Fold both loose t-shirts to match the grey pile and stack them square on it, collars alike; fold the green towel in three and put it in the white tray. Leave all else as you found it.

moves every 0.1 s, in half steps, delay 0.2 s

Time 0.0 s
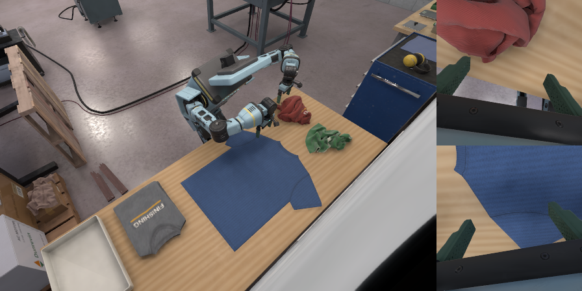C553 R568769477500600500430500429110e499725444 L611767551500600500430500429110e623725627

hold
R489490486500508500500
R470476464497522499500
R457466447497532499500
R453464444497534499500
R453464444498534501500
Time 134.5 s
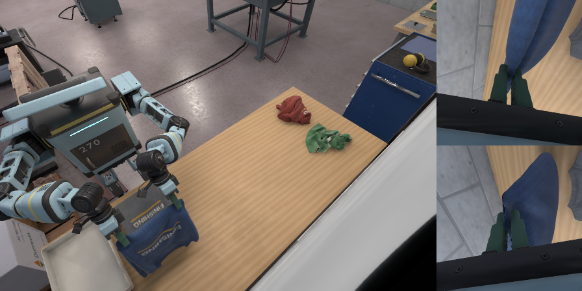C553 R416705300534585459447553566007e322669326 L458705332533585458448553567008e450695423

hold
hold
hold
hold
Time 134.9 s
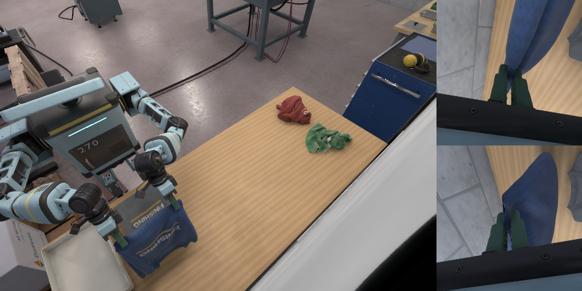C553 R415705299534585459447553566007e321668326 L457705332533585458448553567008e449695422

hold
hold
hold
hold
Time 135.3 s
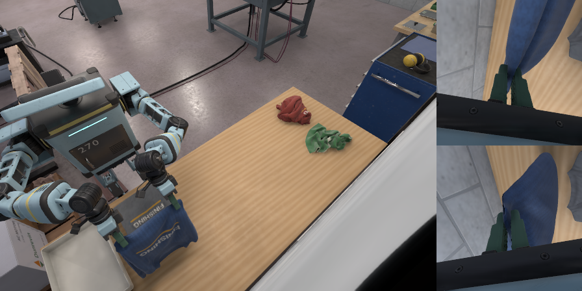C553 R415705299534585459447553566007e321668326 L457705332533585458448553567008e449695422

hold
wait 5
R492510510502500503500 L490510511502500503500
R484520520506500506500 L482520521506498506500
R479526523507498507500 L480524524507498507500
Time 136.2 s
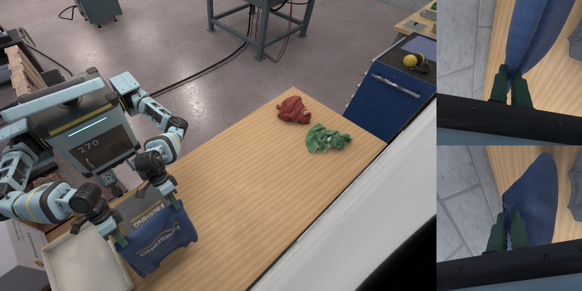C553 R415705299533585459447553566007e321668326 L457705332533585459448553567008e449695422

R477524524507498507500 L478524526507498507500
R479524523507500507500 L478524526506498506500
R480524524506500506500 L478524526508498505500
R480526524506500506500 L481526526506500506500
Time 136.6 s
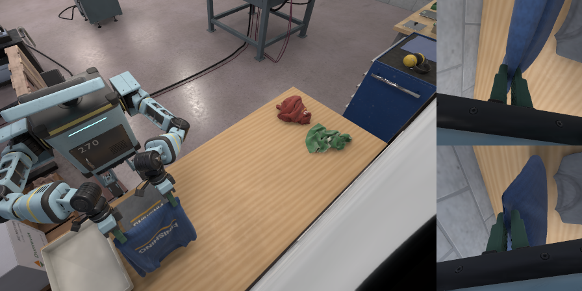C553 R411710304529588463445547569007e319670325 L452710337529588463445547569008e450698424

R480530524505500504500 L480530524505500504500e511512517
R480532524505500504500 L480532524505500504500e516502521
R478530526 L480530524e517496523
R480530524504498502500 L480530524502500503500e517498523
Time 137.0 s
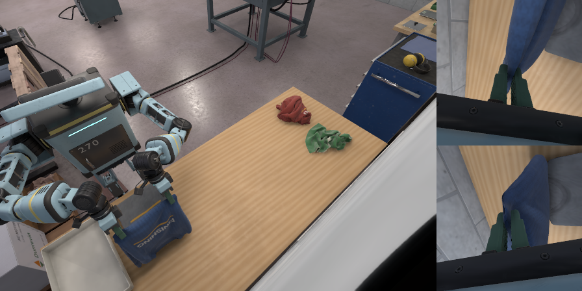C553 R407716310527591467443542571007e316672323 L448716343527591467443542571008e452702427

R480530524505498504500 L478530526503500505500e512506519
R480534524 L480532524505500504500e509514514
R480532524503500505500 L480530524505500504500e510508515
R478532526 L479532527e512502519
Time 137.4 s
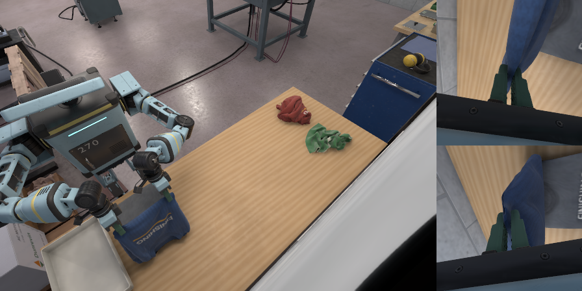C553 R403723315525592470442539572007e313674322 L443723348524592469442539572008e455702432

R477530527504500502500 L479530527502500503500e510506520
R478534528504500502500 L478534528504500502500
R478536526502500503500 L477534527504500502500
R478534526502500503500 L478534526502500503500
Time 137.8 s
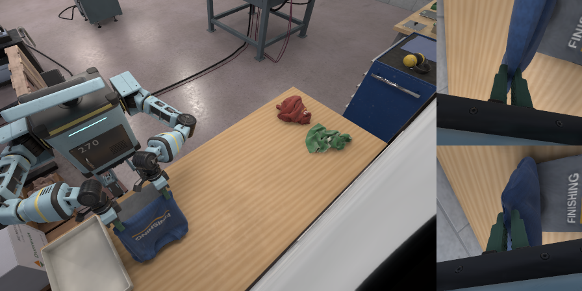C553 R398730321523593472442537573007e311677320 L439730354523593471442537573008e458704436

R478532526505500504500 L479534527502500503500
R478534528 L478534528505498504500
R478534528504500502500 L477532527
R478534526502500503500 L478534526504500502500
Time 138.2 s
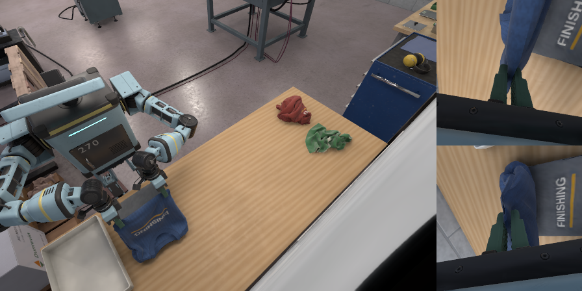C553 R394737327521594474441534574007e309680319 L435737360521594473441534573008e458709439

R478534526502500503500 L479534527504500502500
R478534528504500502500 L478534528504500502500
R477534527504498502500 L477534527502500503500
R477534527504498502500 L477534527502500503500
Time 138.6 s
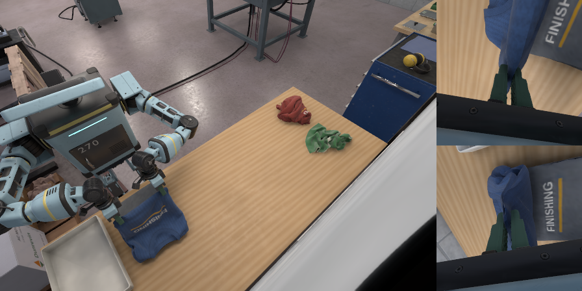C553 R389745333519595475441531574007e307684319 L430745366520595476440531574008e459713442

R478534526502500503500 L479534527504500502500
R479534527502500503500 L479534527504500502500
R478536528505500504500e498512501 L478534528505500504500
R478534526e497510499 L477534527
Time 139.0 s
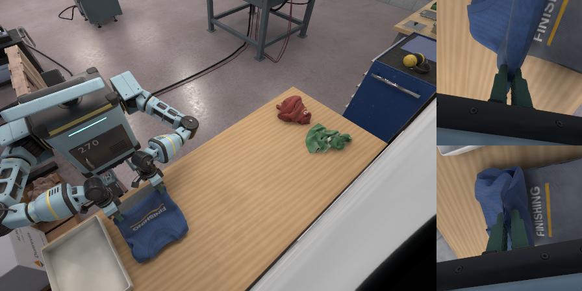C553 R384752338518596477440529575007e306687318 L425752372518596478440529575008e458718445

R480528524 L480530524502500503500
R485522517502500503500 L487522517
hold
L500500500
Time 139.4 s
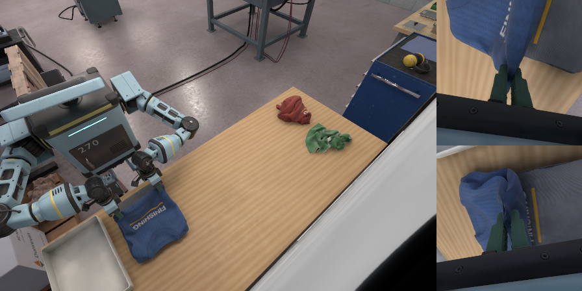C553 R380759344517596479440526575007e305690318 L421759377516597480439526575008e458722448

hold
hold
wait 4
R500494504 L499494506
R499488510 L498486511
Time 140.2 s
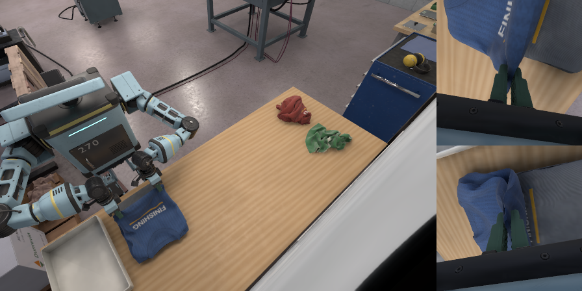C553 R380759344516597480439526575007e305691318 L421759377516597480439526575008e458723449

R497484514 L499484513e508482502
R497484514 L498484511e511476502
R499484513 L498484511e510476501
R497486514 L496486512e508480502
